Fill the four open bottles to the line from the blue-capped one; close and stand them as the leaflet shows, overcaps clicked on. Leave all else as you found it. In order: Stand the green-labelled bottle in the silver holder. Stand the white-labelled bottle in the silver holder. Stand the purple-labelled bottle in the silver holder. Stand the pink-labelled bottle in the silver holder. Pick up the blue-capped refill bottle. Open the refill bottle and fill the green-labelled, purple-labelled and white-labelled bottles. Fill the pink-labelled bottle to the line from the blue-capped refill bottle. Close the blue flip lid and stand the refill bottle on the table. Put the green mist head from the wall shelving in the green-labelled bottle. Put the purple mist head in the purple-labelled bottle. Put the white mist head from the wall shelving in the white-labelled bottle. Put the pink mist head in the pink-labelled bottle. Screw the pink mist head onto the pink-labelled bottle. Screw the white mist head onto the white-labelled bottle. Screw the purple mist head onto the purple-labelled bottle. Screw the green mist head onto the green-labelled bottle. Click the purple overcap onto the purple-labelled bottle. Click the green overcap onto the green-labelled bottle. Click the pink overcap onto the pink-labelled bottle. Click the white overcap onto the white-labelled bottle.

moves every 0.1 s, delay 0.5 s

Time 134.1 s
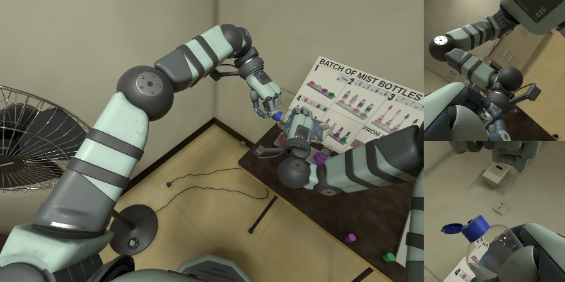C552 R556603351512558581541423549043t513511604i518568604m503566604r490569602e576542286 L532588339519594472446534577000t515470591i517458592m506464562r492467556e469549314 E513552

R485503483509499530500e480503504 Lr500500497
R484504482509499530500e485506504 Lm500500497
R484504483509499530500e494507504 Lr500500498
R485504484508499528500e500508504 Lr500499498
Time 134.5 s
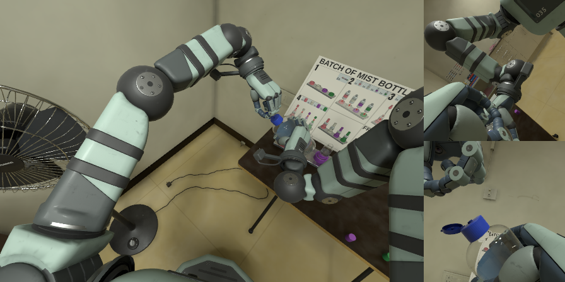C552 R549604344487547587570442542043t512511604i518568604m503566604r490569602e563538288 L532587339519594472446534577000t514467591i516457592m506464562r492467556e469549314 E513552

R487504486507499524500e502509504
R492502491504499514500e503506503 Lm500500499
hold
R500499499500500501500
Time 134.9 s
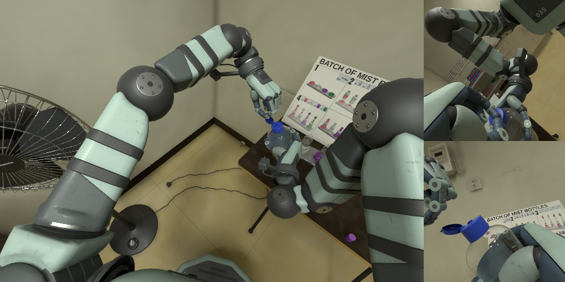C552 R542605338469525592589473538043t512511604i518568604m503566604r490569602e552539290 L532588339519594472446534577000t514467591i516458591m506463559r492466553e469549314 E513552

hold
hold
hold
Rt503527495i499483498m501491498r500494499 L500507495498500498500
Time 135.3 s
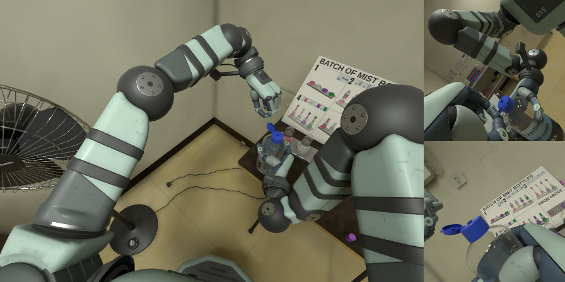C552 R537606332462504592593500538043t512511604i518568604m503566604r490569602e552542291 L532588339519594472446534577000t514467591i516458591m506463558r492465551e469549314 E513552

Rt503528495i499482498 L502515492495500496500i501502499
L504516489495500497500
L506510488497499498500t501498499
L507503485501500501500i500500499
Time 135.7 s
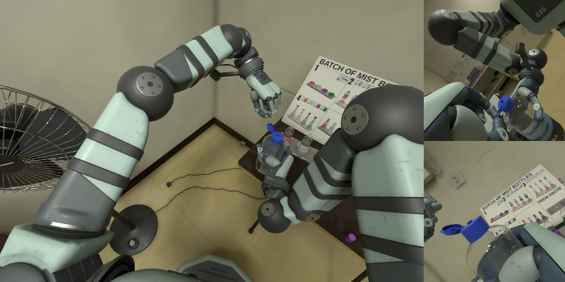C552 R537606332462504592593501538043t512511604i518568604m503566604r490569602e552542291 L532588339519594472446534577000t514467591i516458591m506463557r492465551e469549314 E513552

Rt506528495 L508496483505500504500t501498499
R498496501 L510493483510500507500
L510495484513501510500t500498499
L510498484514501511500i500499501
